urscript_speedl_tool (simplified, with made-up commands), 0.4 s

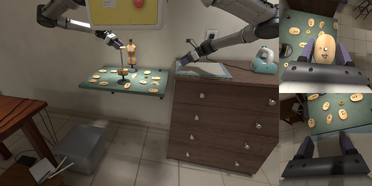R 294 313 937, -77 60 23, 29 0 96, 67. L -153 222 1062, 78 59 -21, -25 0 -97, 56. Base. Camera 1340, -1 51 86, 100 3 0

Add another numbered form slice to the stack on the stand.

right: speedl(in_tool([0.000, 0.000, 0.000, 0.00, 0.00, 0.00]), a=5)
right: rq_move(72)
left: speedl(in_tool([-0.024, -0.002, 0.016, 0.00, 0.00, 0.00]), a=5)
left: rq_move(110)
set_base([0.000, 0.000, 0.000])
